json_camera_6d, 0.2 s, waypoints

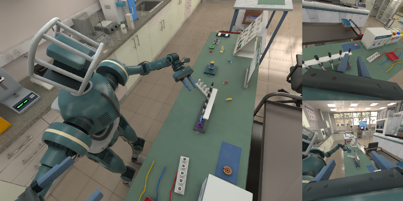R -150 165 311, 63 -57 53, 76 30 -58, 110. L 234 -74 843, 51 84 -18, -85 46 -26, 27. Base. Camera 924, -12 -65 -75
{"right": {"position": [-0.150, 0.165, 0.311], "rotation": [-0.172, -0.764, -0.622, 0.759, 0.300, -0.578], "gripper": 0.110}, "left": {"position": [0.234, -0.074, 0.843], "rotation": [0.135, -0.283, -0.950, -0.851, 0.458, -0.257], "gripper": 0.027}, "base": [0.000, 0.000, 0.000]}

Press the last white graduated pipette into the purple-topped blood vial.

{"done": true}
